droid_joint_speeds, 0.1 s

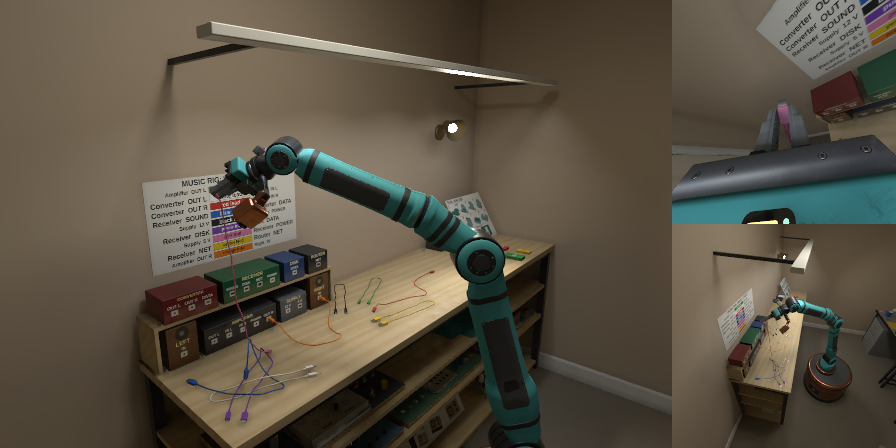R joints -29 10 57 -12 50 -129, 810 370 550, 85 28 -45, -2 -83 -56, 15. Camera -100 1122 733, 55 -80 -24, -82 -57 -1

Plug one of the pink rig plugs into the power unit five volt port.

[-0.06, 0.20, -0.70, -0.12, 0.21, -0.18, 1.00]
